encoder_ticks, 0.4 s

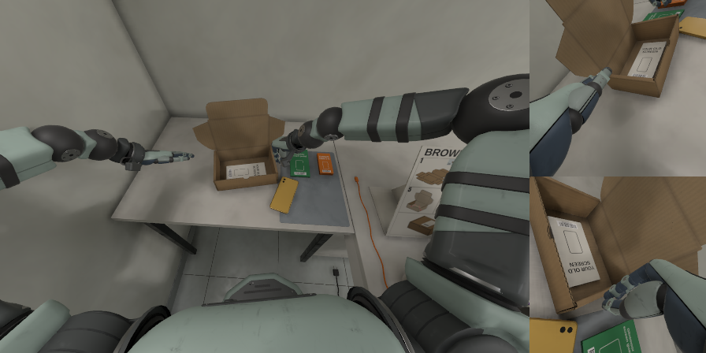R joints 129 27 43 107 28 1 -43, 536 -89 860, 0 0 -100, 84 54 0, 4, tips 13 33 105, 18 43 106, 4 57 105, -10 53 102. L joints 143 53 24 105 25 -29 -58, 481 253 878, -25 -21 -94, -84 53 11, 24, tips 47 -87 62, 22 -120 81, 3 -128 86, -15 -121 82. Torso joints 615. Base. Head -5 54. Camera 127 -5 1338, 58 -5 -81, -8 -100 0
3511,2353,2539,3267,2362,2065,1556,4,13,33,105,18,43,106,4,57,105,-10,53,102,3680,2649,2318,3243,2334,1719,1393,24,47,-87,62,22,-120,81,3,-128,86,-15,-121,82,615,0,0,2048,1996,2666

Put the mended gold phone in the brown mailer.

3532,2430,2505,3351,2287,2022,1382,33,13,15,105,18,63,105,4,63,105,-10,62,102,3680,2649,2318,3243,2334,1719,1393,24,47,-87,62,22,-121,81,3,-128,86,-15,-121,82,615,0,0,2048,1996,2666
